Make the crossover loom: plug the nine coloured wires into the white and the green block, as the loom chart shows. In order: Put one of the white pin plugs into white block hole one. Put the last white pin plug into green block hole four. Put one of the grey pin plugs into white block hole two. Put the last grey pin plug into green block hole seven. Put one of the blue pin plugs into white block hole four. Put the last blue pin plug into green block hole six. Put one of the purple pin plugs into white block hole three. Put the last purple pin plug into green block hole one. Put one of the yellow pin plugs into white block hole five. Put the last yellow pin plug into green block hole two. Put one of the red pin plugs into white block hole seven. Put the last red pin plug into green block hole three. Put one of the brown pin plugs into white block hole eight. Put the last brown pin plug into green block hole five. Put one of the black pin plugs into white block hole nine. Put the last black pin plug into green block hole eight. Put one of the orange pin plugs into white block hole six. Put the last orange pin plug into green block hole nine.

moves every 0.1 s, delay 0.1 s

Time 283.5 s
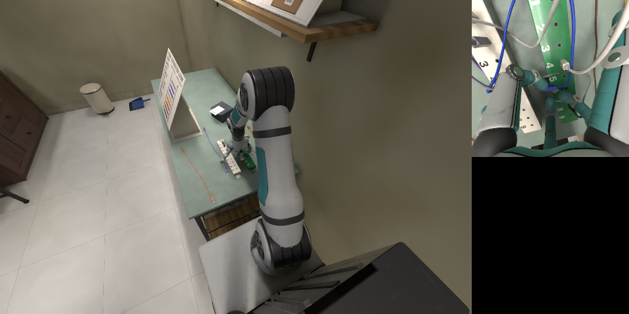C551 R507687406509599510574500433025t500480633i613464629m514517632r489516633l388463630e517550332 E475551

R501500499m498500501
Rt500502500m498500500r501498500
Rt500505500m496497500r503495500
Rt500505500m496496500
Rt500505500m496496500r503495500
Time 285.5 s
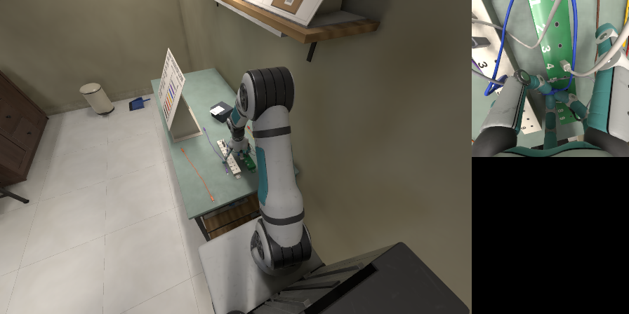C551 R506686406509599510574500433008t500489634i599468640m509511634r494510634l401468640e517550331 E475551

R497485498500499501500
R496484497499500501500
R496485495499503501500
R500490490499509501500
R505496486499514501500
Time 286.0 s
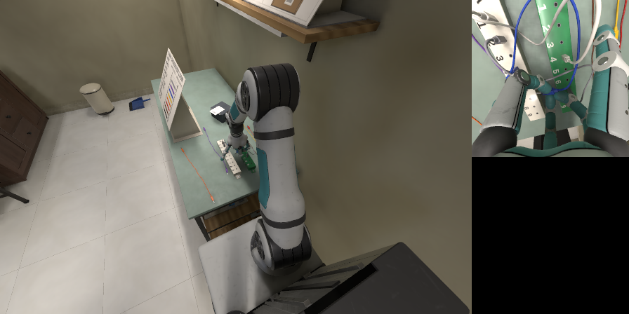C551 R505679403508599509570500429008t500489634i598468641m508511634r494510634l402468641e518546327 E475551

R507501485499515501500
R506504487499514501500
R504508492500508501500
R502511497500503500500
R501513499
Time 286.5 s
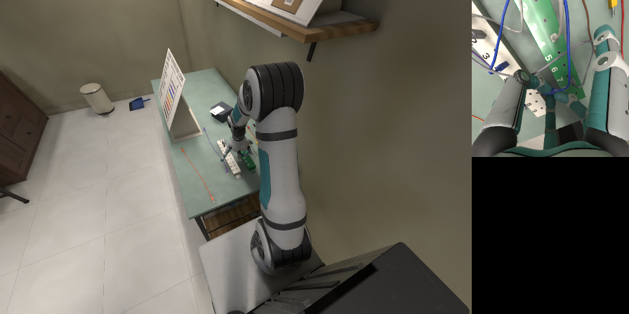C551 R507682398508599506555500416008t500489634i598468641m508511634r494510634l402468641e518546327 E475551

R500511500
R501506499
R501501499
hold
hold
R499503499
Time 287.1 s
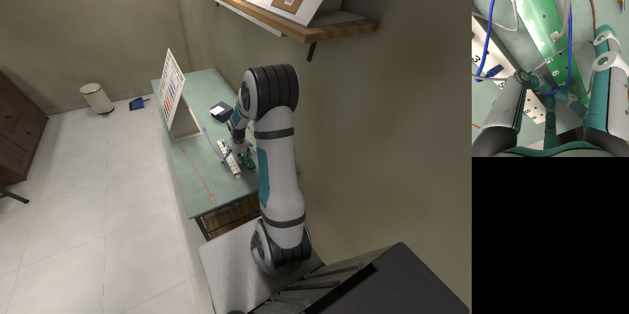C551 R507686398509599506555500416008t500489634i598468641m508511634r494510634l402468641e517547329 E475551

R497506497t500503498i501500499l499500499
R496505497i503499498m498497498l497499498
R496501497500500501500i504499497
R496497496498500503500r502496497l496499498
R495495496497500504500i503499498l497499498
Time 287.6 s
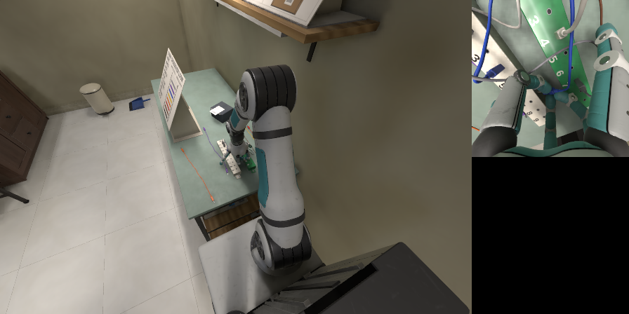C551 R505688397507600505555500416008t500489634i601467639m509511634r494509634l400467639e517548329 E475551

R495495497497500505500i503499498l498499498
R494495497497500505500l498499498
R494496496497500505500
R494497496497500505500i501499499
R494498497497500505500
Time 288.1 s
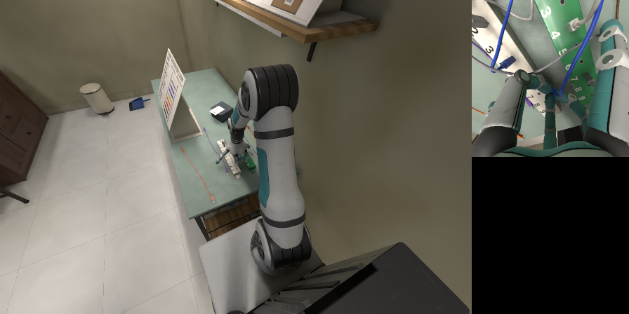C551 R501686395499600499555500416005t500490633i604466637m508511633r494507633l396466636e518547329 E475551

R495498497498500504500i501500499l499500499
R497499497499500503500
hold
hold
hold
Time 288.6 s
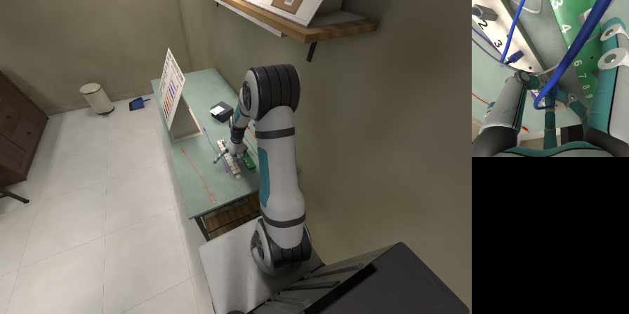C551 R499685394493600497555501416004t500490633i605466636m508511633r495506632l395466635e518547329 E475551

R504493501
R506485503t500504497i497501502m497496497r502498498l503501503
R505472502i495501504l505502504
R502461500t500505496i494502504r502498498l506502504
R501453499500499499500i494502504m496495497l506502504
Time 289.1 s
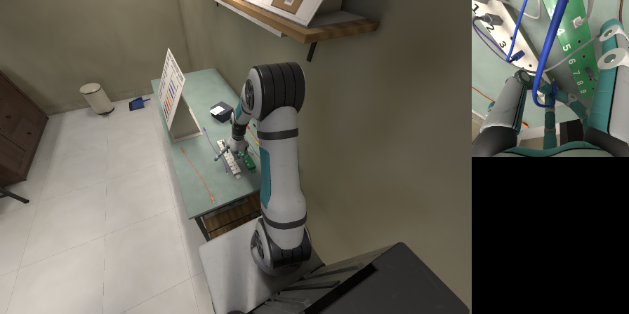C551 R500676394493600497555501416003t500491633i602467638m508511633r496505631l398467638e520543323 E475551

R502452500500495499500i493502504m496495496l507502504
R506455503500484499500t500506495i494502504m496494495r502498498l507502504
R511462507501473499500t500507495i494502503m496493495r503497498l506502503
R514477509502464499500t500508494i495502503m495492494r503496497l505502502
R515492510502458499500t500508493i496501502m495491493r504496496l504501502
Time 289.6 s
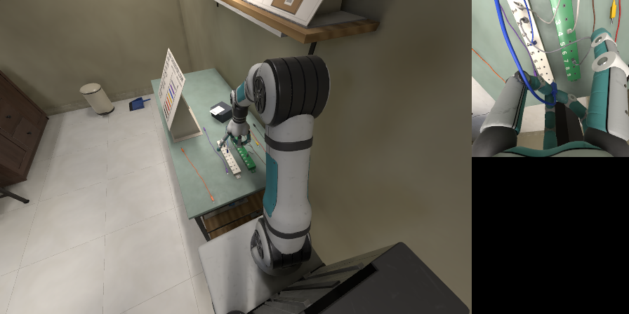C551 R504653397496600497578501437003t500491633i592470643m507511634r496504631l408470644e523538313 E475551

R515499510503456499500t500509492m494490492r504495495
R516500510503456500500
R516501510503456500500
R515506510504458501500
R513519507503465501500
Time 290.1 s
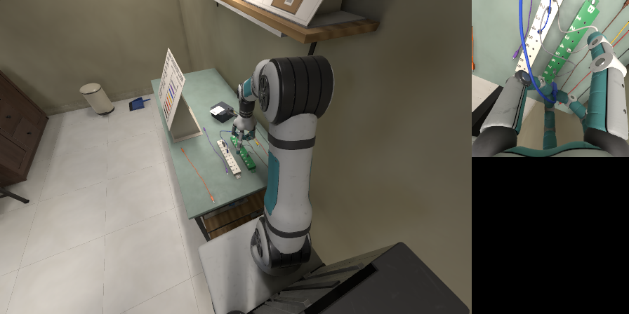C551 R512653403498600500599502516002t500491633i590471645m507511634r496503631l411471645e525539316 E475551

R510532505502474501500
R505539503501486500500
R502540500
R500532499501499500500
R500522499
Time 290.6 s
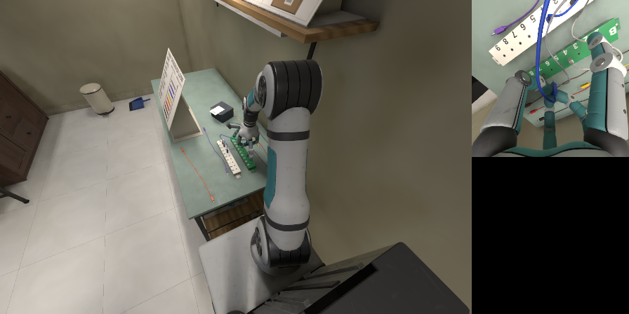C551 R515672405497600501588502547002t500491633i590471645m507511634r496503631l411471645e525545327 E475551

R501511499t500508493m495491493r504497496
Rt500507495m496492495r503498498
hold
hold
R500499499m495492494r503498497
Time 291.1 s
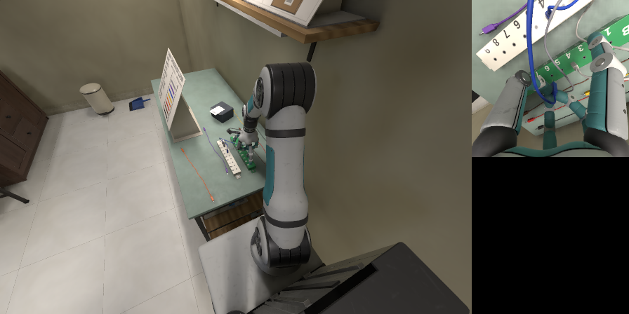C551 R515677405496600502588502547002t500491633i590471645m507511634r496503631l411471645e525546328 E475551

hold
hold
R500502499500492498500
R500505499500485497500
R499505499500484497500t500507494r504498497
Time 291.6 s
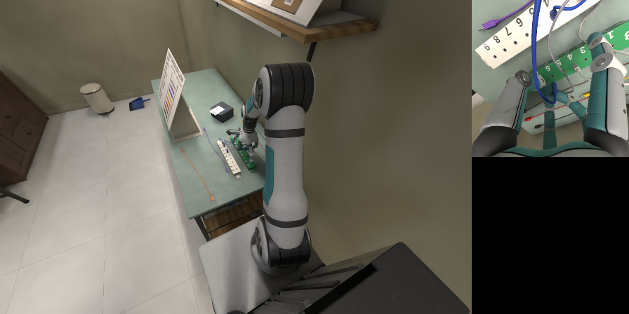C551 R515678405499600502582500557002t500491633i590471645m507511634r496503631l411471645e524547329 E475551

R500504499500487497500t500508493m495491493r504497496
R500502499500493498500t500507494m495492494r504498497
hold
hold
hold
R500501499501501501500
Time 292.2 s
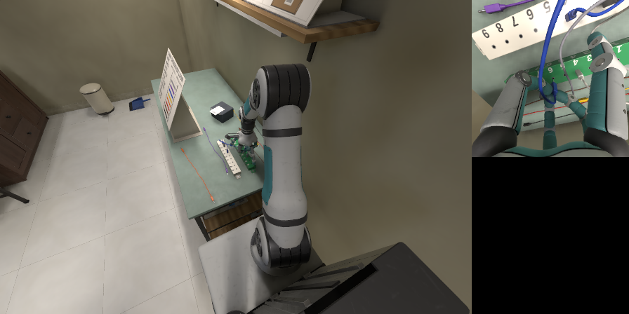C551 R515679405502600502574498567002t500491633i590471645m507511634r496503631l411471645e523547330 E475551

R499504499501503501500
R501504499
R502503500
R502503500
R501504499
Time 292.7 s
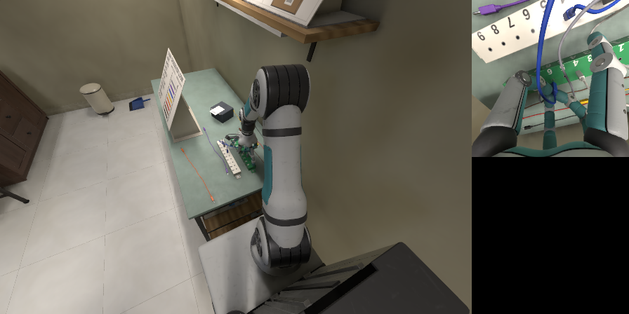C551 R515681405501600502576498565002t500491633i590471645m507511634r496503631l411471645e523548331 E475551

R501505499
R500506499
R500504499t500508493m495491493r504497496
Rt500509493m495490492
Rm495489492r505496495
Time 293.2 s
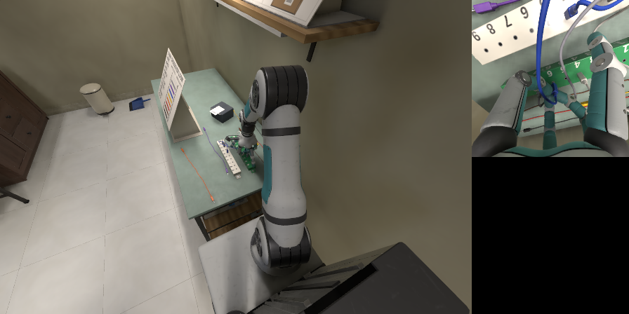C551 R515683405501600502576498565002t500492632i590471645m506512634r496503631l411471645e523549332 E475551

hold
hold
R500502499t500508494m495490493r504497496
R500503499t500506495m496491494r503498497
Rt500507495m496490493r504497497
R501502499t500508494r505497496
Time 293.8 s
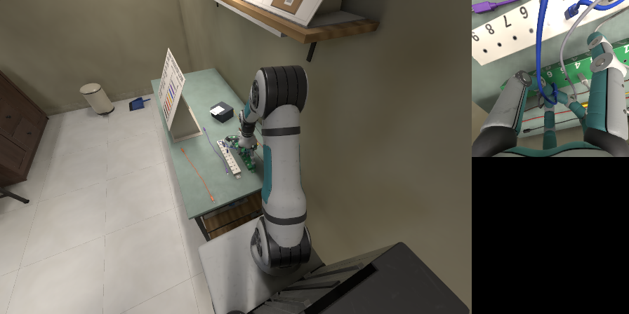C551 R515684405501600503576498565002t500492632i590471645m506513634r496503631l411471645e523549332 E475551

Rt500509493m495489491r505496495
Rm495489492
hold
Rt500505495i505499498m497491493r503499497l495499497
Rt500497499i513496492m501496497r499506500l487496492
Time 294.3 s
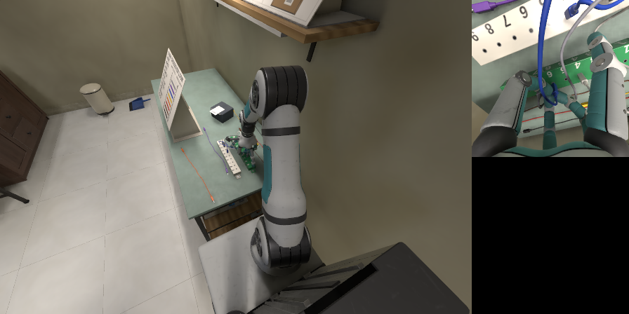C551 R515684405501600503576498565002t500492632i590471645m506513634r495503631l411471645e523549332 E475551

Rt500492501i518494488m504500499r495510502l482495489
Rt500491502i516495489m505501500r494511503l483495488
Rt500493501i511497492m504502500l488496490
Rt500497500i506498495r498503501
Rm500501500
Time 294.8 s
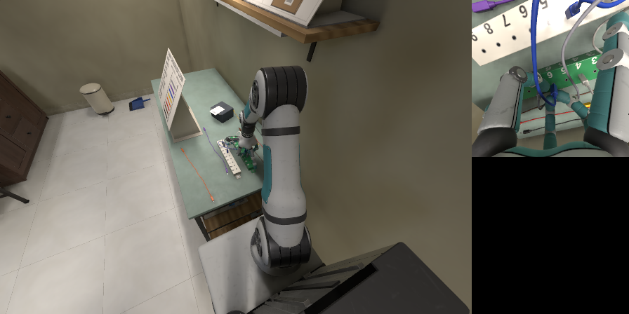C551 R515685405501600502576498565018t500483632i611464631m510513633r490513633l390464631e523549332 E475551

Rt500501500l499499499
R500494501499500501500
R499488502
R498486503499500501500
R498487502
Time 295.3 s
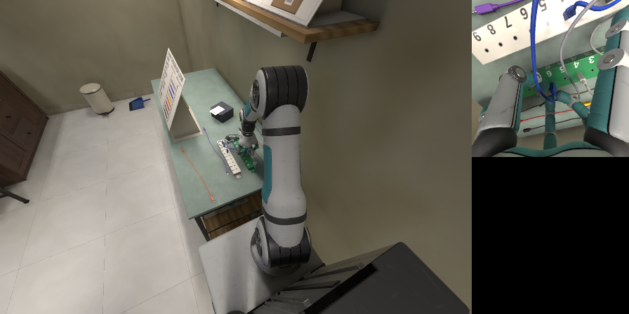C551 R514681406500600501576499565018t500483632i612463630m510514633r490514633l388463629e523548331 E475551

R500492501
hold
hold
Rt500501500m499499500r501499500
R500499499t500504500m497496500r503496500
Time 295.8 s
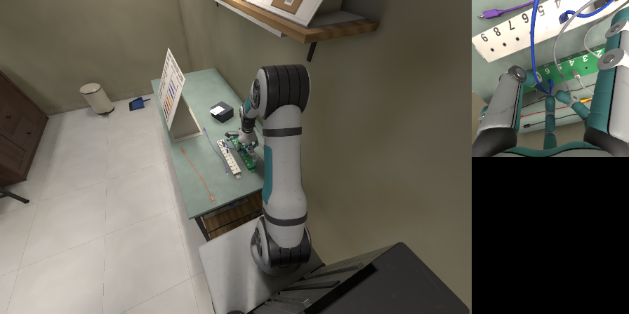C551 R514679406499600501576500565018t500483632i612463630m510514633r490514633l388463629e524548331 E475551

Rt500505500
Rt500505500m497496500r503496500
Rt500505500m497496500r503496500
Rt500505501m497496500r503496500
Rt500505500m496495500r504495500
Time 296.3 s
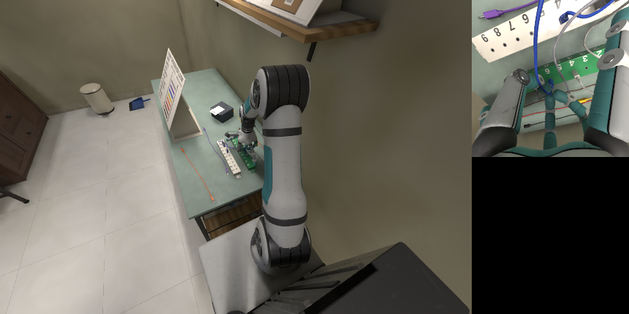C551 R514679406499600501576500565005t500491632i612463630m507509633r493508633l388463629e523548331 E475551

Rt500505500m495495501r505495501
Rt500505500m495494500r506495500
Rt500506499r506495498
Rt500503497m496496497r504497497
Rt500504495i498501502m495495496r505497496l502501502
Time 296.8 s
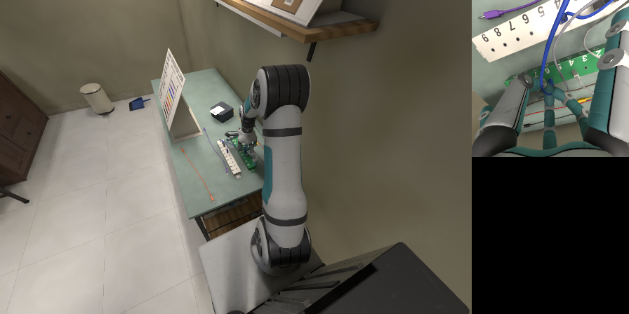C551 R514678406499600501576500565000t500494636i612463630m505505637r494504637l388463629e523548331 E475551

Ri496501503l503501503
Rt500505496i496501504m495496497l504502503
Ri496501503l504502504
Ri495502504l504501503
Rl503501503
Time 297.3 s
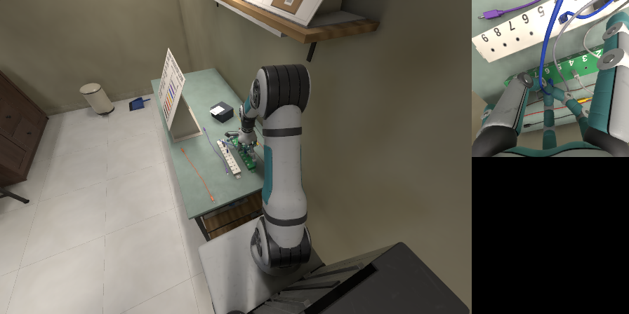C551 R514678406499600501576500565000t500493635i607465634m505505636r494503636l392465633e523548331 E475551

Rt500506495i496501503m494495496r506496496l504501503
R501503499t500512490i497501502m491490491r510492491l504501503
R501506499t500518483i496501503m487485485r513487485l505502504
R501508499t500522479i494502504m485482481r516484480l506502504
R500510499t500521479i494502504l506502504
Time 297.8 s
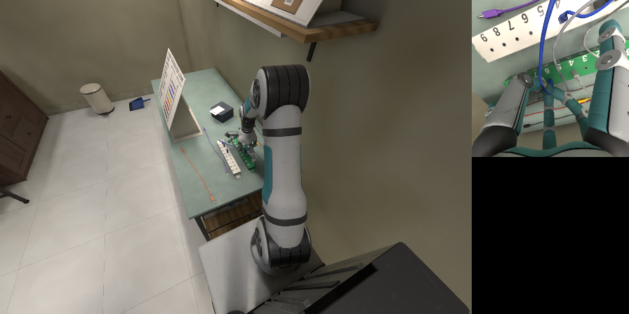C551 R514679407499600501576500565000t500494634i601467638m505504635r494502636l398467638e523548331 E475551

R500512498499500500500i494502504l507502504
R500512498i495502503l507502504
R500511498i496501502l507502504
Rl505502503
Ri497501501l504501502
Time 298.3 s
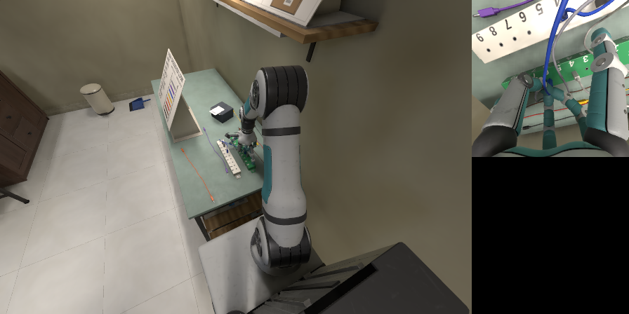C551 R514680408499600501576500565000t500494633i593470643m505504635r494503635l408470644e523549333 E475551

Ri497501501l502501501
Ri497501501
hold
hold
R500513497
R500514497
R499515497
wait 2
R499512498t500518484i502500500m487485485r514486485l499500499
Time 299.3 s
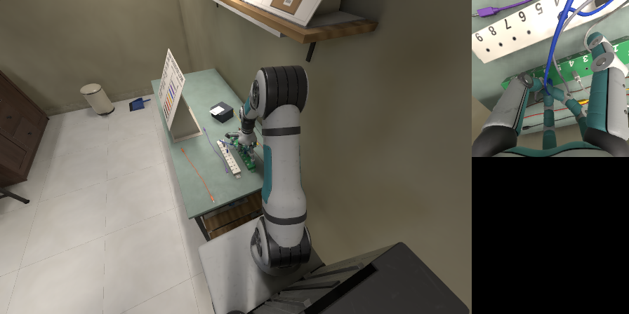C551 R514681408499600501576500565000t500494633i589471645m505504635r494503635l410471645e523549333 E475551

R499509497t500501499i510497495m498500499r503501499l490497495
R499506497t500475511i516495491m513521510r487523510l481494488
R500503498t500464513m518528511r481532511l483494488
R500500498t500465513i511496491m522533511r480531510l486495489
R501494499t500481504m513518504r488517504
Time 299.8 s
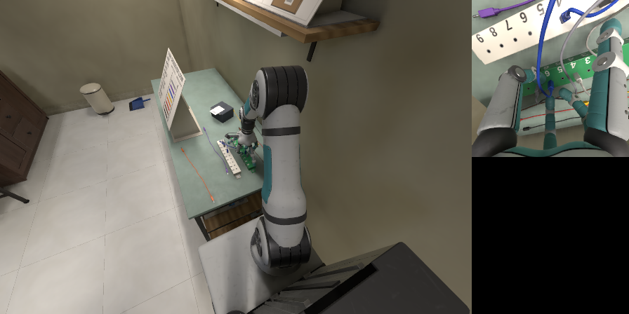C551 R514681406499600500576500565057t500462646i606466635m521529646r478530646l391465633e523549332 E475551

R501494499t500494501m506508501r495507501
R501495499m501501500
R500496500t500499500
R500496500i505499496
R500496499t500499500
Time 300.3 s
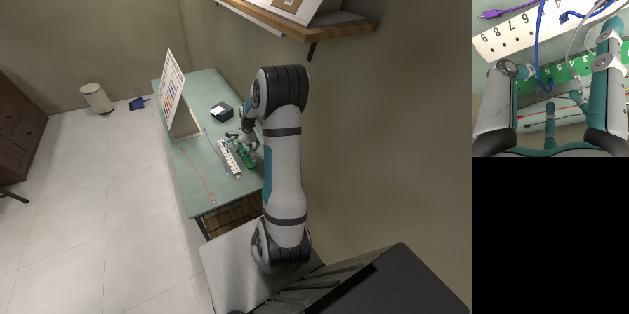C551 R514679406499600500576500565073t500456647i606465635m526537647r473537647l387463629e523548331 E475551

R501496499
R501496499i504499496
R501496499i503499497
R501496499i503499497
R502495498498500499500
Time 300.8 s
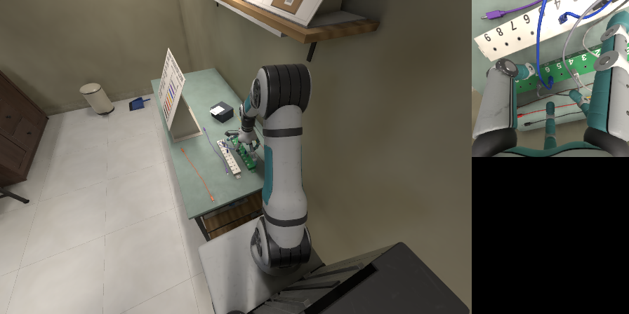C551 R514677406499600500576500565074t500455647i610465632m526537647r473537647l387463629e524547330 E475551

R504492495495500495500
R506489493492500492500i503499497
R507488491490500491500
R508488491489501491500
R508489491489501491500
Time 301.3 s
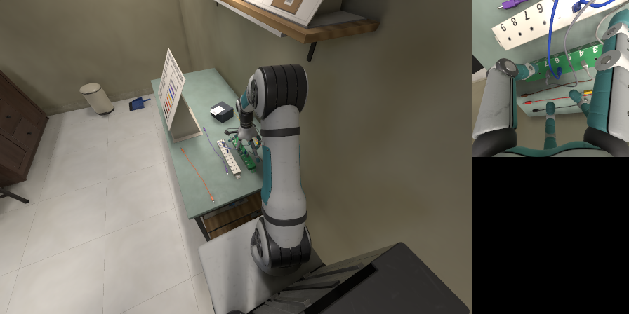C551 R518671402513598485576500565074t500455647i611464631m526537647r473537647l387463629e522548331 E475551

R507489491489500491500
R507488491490500491500
R507487492491500492500
R505481495494500495500
R502474497497500498500
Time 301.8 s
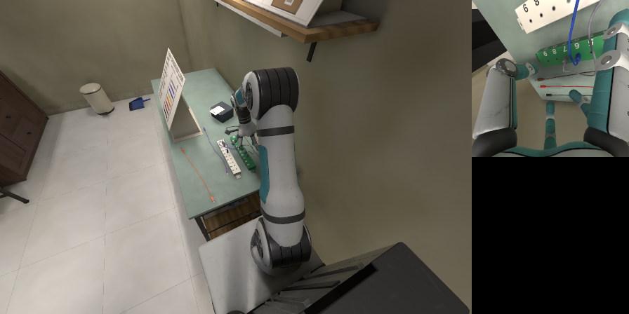C551 R521663398527591469576500565074t500455647i611464631m526537647r473537647l387463629e520551333 E475551

R501470498
R501471499
R501475500
R501480499
R500488499
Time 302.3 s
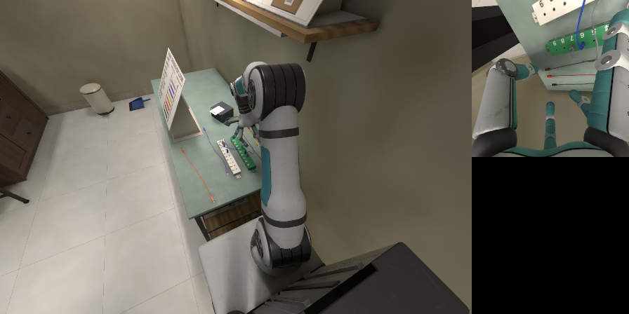C551 R522649397527591468576500565074t500455647i611464631m526537647r473537647l387463629e521546328 E475551

hold
hold
R501500500
hold
R501499499
R499499497t500502499i502499498m499498499r501498499
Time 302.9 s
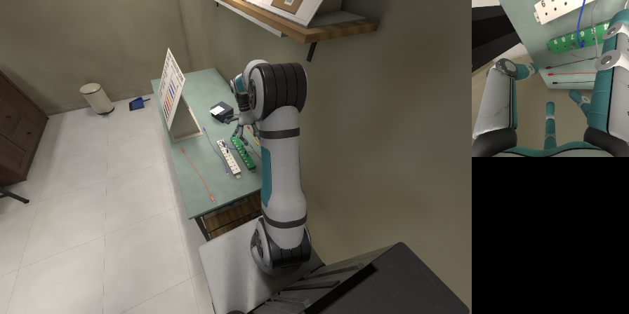C551 R521648398527591468576500565074t500455647i611464631m526537647r473537647l387463629e521546328 E475551

R492501490502501501500t500505494m497495494r503495494
R482504481504502503500t500508491m495493491r505493491
R471506470505504505500t500510488m494492488r506492488
R463508462507505506500t500510491m494492491r506492491
R460508459508505506500t500509495m494492495r506492495
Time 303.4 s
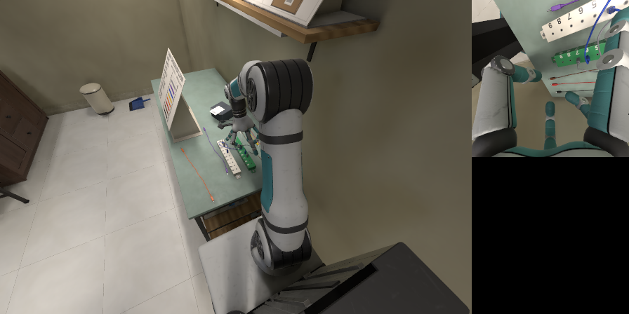C551 R509652385520595474580500560048t500468634i612464630m519526634r481526634l387463629e519540317 E475551

R459509458507506506500t500506499m494492499r506492499
R462514461507505506500m497496499r503495499
R468519467506504505500t500503500m497496500r503496500
R479527478504503504500t500505500
R489534489502502502500t500504499m499499499r501499499
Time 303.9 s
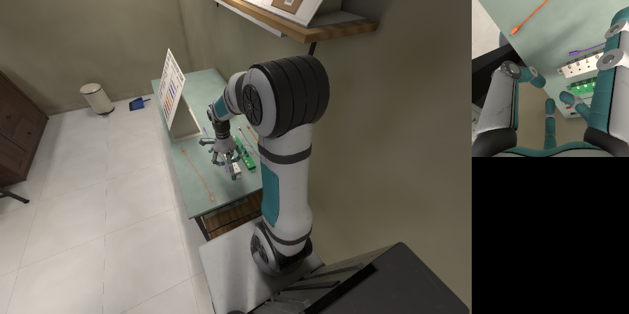C551 R490662367510598485584500554030t500476633i612463630m513518633r487518633l387463629e517535306 E475551

R496531496t500507496i498501502m497496496r503496496l503501502
R500522498t500501500i500500499m500499500r501499500l500501500
R502510499t500502499i499500500m498498499r502498499l501500500
Rt500498502i502499498m501501502r499501502l497499497
hold
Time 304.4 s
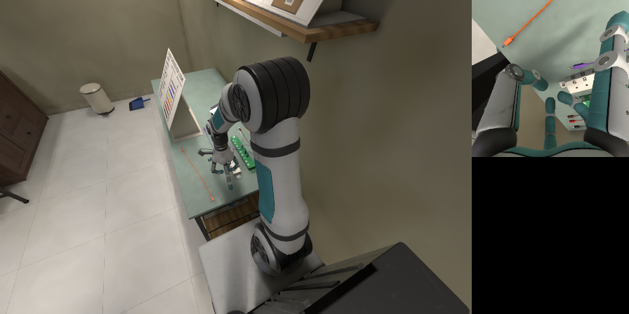C551 R489672366509598485585500553023t500480631i609465633m512516631r488516631l392465633e514538311 E475551

Rr499501501
R501500500
Rl496499496
hold
hold
R501485499
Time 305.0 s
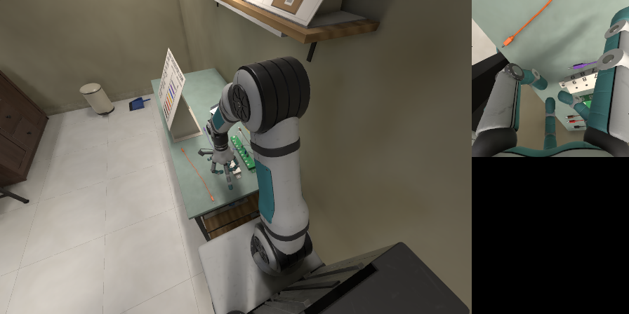C551 R489672366509598485585500553026t500479633i612463630m512517632r488517633l390465632e514538311 E475551

R502470499
R507460499
R514459499
R523470499
R528485499
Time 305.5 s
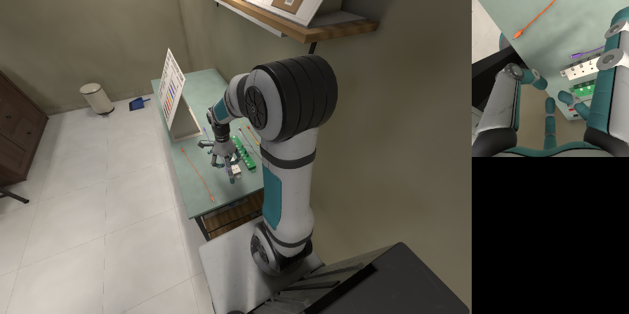C551 R493655366509599486585500553026t500479633i612463630m512517632r488517633l390465632e521533299 E475551

R526496499
R523502499500500500500
R523513499
R524524498
R517532499
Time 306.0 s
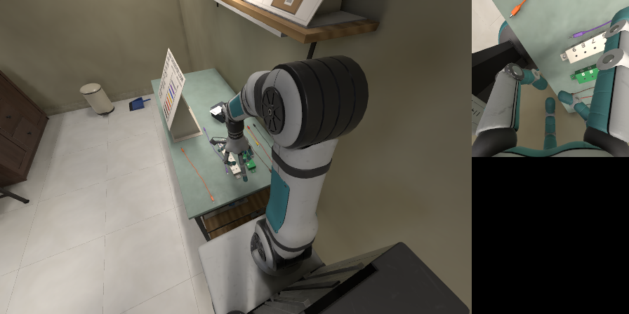C551 R506657365508599485585501553026t500479633i612463630m512517632r487517633l390465632e524532299 E475551

R509536500
R503537500
R501537499
R501536499
R501533499
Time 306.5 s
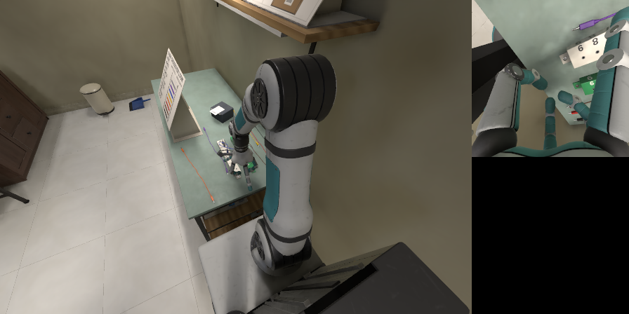C551 R510677365509598485585500553026t500479633i612463630m512517633r487517633l390465632e520538314 E475551

R501524499
R501515499
R501510499
R500509499
R500505499
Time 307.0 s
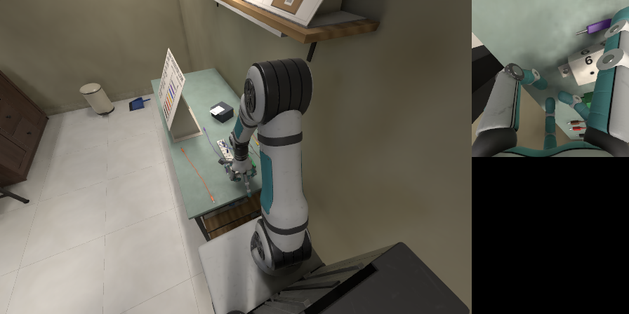C551 R510689365509599485585500553026t500479633i612463630m512517632r487517633l390465632e518542321 E475551

Ri499501501
Ri499501501
Ri498501501
R501500498i498500502
R502500490i497500502
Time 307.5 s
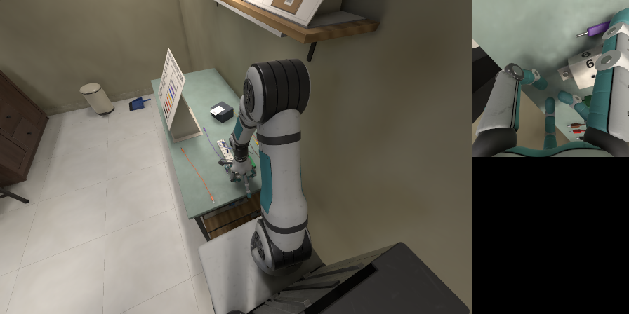C551 R509689365508599486585500553026t500479633i611464631m512517632r487517633l390465632e518542321 E475551

R502500481
R502500477i498500501
R502500476i503498496
R502501475i504498495
R502501475i504498495
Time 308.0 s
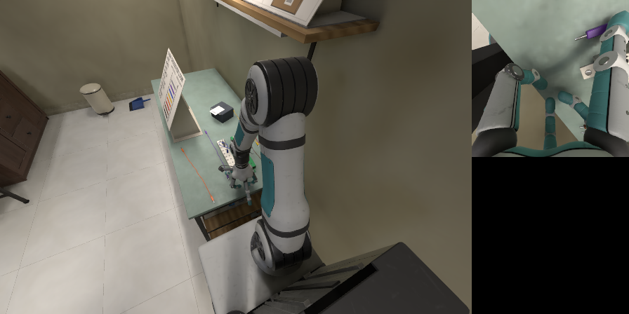C551 R510689354508599486585500553026t500479633i611464631m512517632r487517633l390465632e519539315 E475551

R502500475i503498495
R502499476i499500500
R502495481i499500500
R501491487i499500499
R501488493i503498496
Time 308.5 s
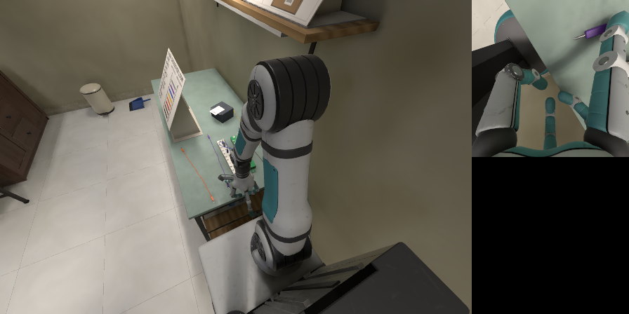C551 R511688343509599486585500553026t500479633i608465633m512517632r487517633l390465632e520535307 E475551

R501487498i502499498
R501491500
hold
hold
hold
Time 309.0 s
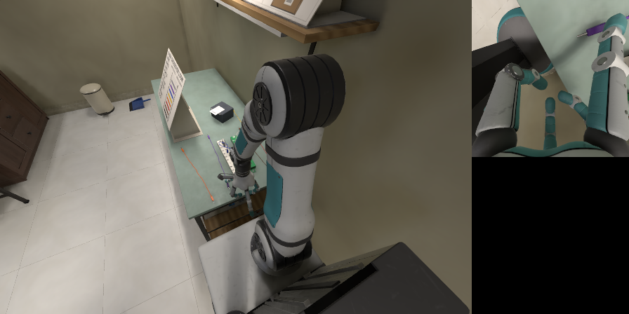C551 R511684342509599486585500553026t500479633i607465634m512517632r487517633l390465632e521534304 E475551

hold
R501485500
R500470500
R496461501501503501500
R491458504502506501500
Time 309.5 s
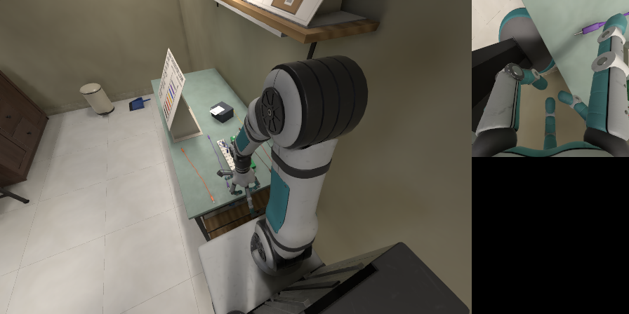C551 R510673343508599486586500551026t500479633i607465634m512517633r487517633l390465632e525531292 E475551

R483468508504510502500
R476483511505513503500
R478494510504512503500
R483499508504510502500
R480506509505511502500
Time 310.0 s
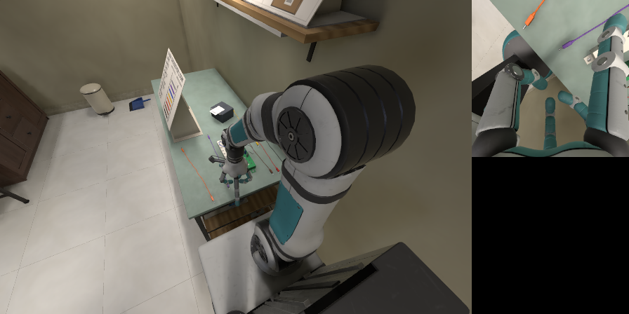C551 R499664348502600493594500533026t500479633i607465634m512517633r487517633l390465632e526530285 E475551

R476514511506513502500
R481527509505511502500
R490536505503506501500
R497532501
R501523500
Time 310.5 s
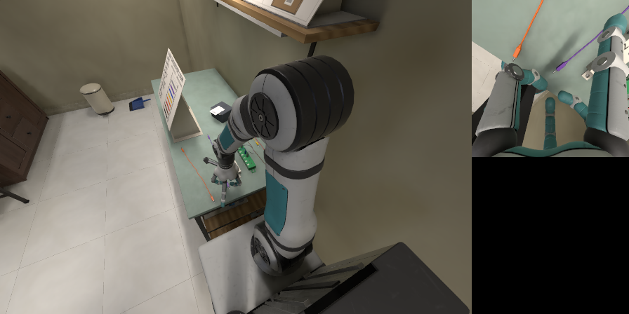C551 R490678351500600500598500518026t500479633i607465634m512517633r487517633l390465632e518533299 E475551

R502512499
hold
hold
hold
R501499500
